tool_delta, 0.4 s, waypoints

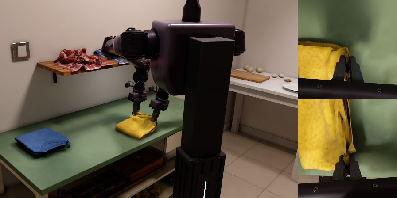R 55 645 1513, -25 97 4, 65 14 75, 7. L -48 646 1606, -9 99 -9, 67 13 74, 9. Base. Camera 1492, 1 33 94, 100 -4 0

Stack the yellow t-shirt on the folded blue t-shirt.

R510446387489500457498 L476393393480491458497 B500500500
